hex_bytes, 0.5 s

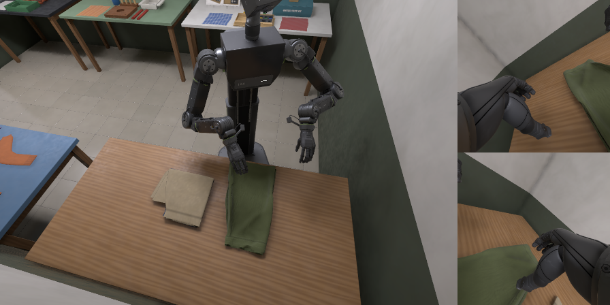R 31 804 486, 21 96 -20, 31 -25 -92, 66, tips 12 0 104, 18 79 105, 4 79 105, -11 79 102, -23 80 90. L 297 804 536, -13 96 -26, -4 26 97, 66, tips 13 0 105, 18 -79 105, 3 -79 105, -11 -79 102, -23 -80 90. Base. Camera 1045, -3 82 57, 100 4 0

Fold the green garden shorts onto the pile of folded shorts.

8047FF7FE8008008002E98008008008008008008008008008008008008008008007FD8037FE8008008002D980080080080080080080080080080080080080080080090BB8A4D5
